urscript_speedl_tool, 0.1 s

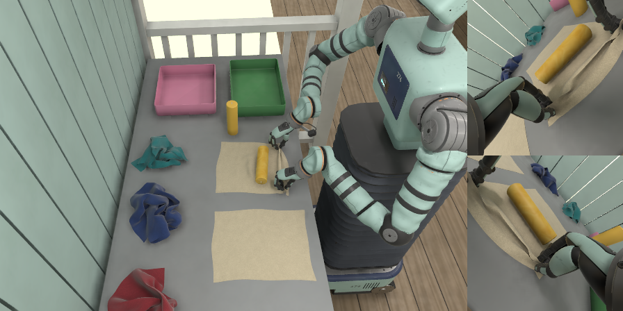R 148 1050 930, -1 100 0, -99 -1 -13, 1, tips 12 30 105, 18 44 105, 3 44 105. L 152 1048 744, -1 100 0, 100 1 -9, 0, tips 12 -30 104, 17 -43 106, 4 -43 105. Base. Camera 1067, -1 76 65, 100 2 0

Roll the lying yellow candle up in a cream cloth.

speedl(in_tool([0.000, 0.002, -0.042, 0.05, 0.00, 0.00]), a=5) # right
rq_move(255) # right
set_thumb([0.000, 0.000, 0.000]) # right
set_index([0.000, 0.000, 0.000]) # right
set_middle([0.000, 0.000, 0.000]) # right
speedl(in_tool([0.001, -0.009, -0.049, -0.05, 0.01, 0.00]), a=5) # left
rq_move(255) # left
set_thumb([0.009, -0.011, -0.001]) # left
set_index([0.000, 0.000, 0.000]) # left
set_middle([0.000, 0.000, 0.000]) # left
set_base([0.000, 0.000, 0.00])
